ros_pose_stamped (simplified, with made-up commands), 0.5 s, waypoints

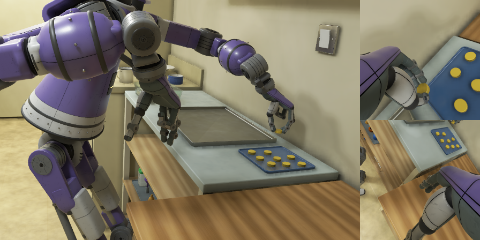R 237 -383 178, -15 -21 -97, 56 79 -26, 96, tips 15 -12 123, 23 106 124, 6 106 125, -10 40 66. L 588 96 82, 0 0 -100, -99 -13 0, 17, tips 16 -32 123, 24 -64 125, 6 -64 124, -11 -42 57. Base. Camera 360 -1107 441, -8 95 -29, 99 11 7
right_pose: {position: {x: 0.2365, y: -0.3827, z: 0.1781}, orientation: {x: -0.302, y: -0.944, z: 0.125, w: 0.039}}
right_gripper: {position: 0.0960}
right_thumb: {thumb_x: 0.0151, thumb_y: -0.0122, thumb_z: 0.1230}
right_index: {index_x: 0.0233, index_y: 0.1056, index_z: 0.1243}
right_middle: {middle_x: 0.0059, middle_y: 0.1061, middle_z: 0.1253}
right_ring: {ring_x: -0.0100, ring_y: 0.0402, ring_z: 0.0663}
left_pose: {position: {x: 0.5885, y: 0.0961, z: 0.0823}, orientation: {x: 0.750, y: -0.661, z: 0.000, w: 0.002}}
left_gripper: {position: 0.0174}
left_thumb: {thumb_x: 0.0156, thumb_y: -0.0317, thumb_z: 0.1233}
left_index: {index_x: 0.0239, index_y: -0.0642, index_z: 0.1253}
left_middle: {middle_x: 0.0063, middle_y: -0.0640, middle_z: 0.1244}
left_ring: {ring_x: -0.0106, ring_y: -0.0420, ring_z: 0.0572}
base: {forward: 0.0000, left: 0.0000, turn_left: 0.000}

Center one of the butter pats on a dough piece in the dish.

right_pose: {position: {x: 0.2365, y: -0.3824, z: 0.1783}, orientation: {x: -0.302, y: -0.944, z: 0.126, w: 0.039}}
right_thumb: {thumb_x: 0.0149, thumb_y: -0.0119, thumb_z: 0.1231}
right_index: {index_x: 0.0226, index_y: 0.1056, index_z: 0.1243}
right_middle: {middle_x: 0.0054, middle_y: 0.1062, middle_z: 0.1253}
right_ring: {ring_x: -0.0100, ring_y: 0.0402, ring_z: 0.0662}
left_pose: {position: {x: 0.4873, y: 0.2408, z: 0.0952}, orientation: {x: 0.756, y: -0.654, z: -0.002, w: 0.003}}
left_gripper: {position: 0.0026}
left_thumb: {thumb_x: 0.0157, thumb_y: -0.0358, thumb_z: 0.1223}
left_index: {index_x: 0.0235, index_y: -0.0616, index_z: 0.1247}
left_middle: {middle_x: 0.0063, middle_y: -0.0617, middle_z: 0.1236}
left_ring: {ring_x: -0.0107, ring_y: -0.0420, ring_z: 0.0571}
base: {forward: 0.0000, left: 0.0001, turn_left: 0.000}
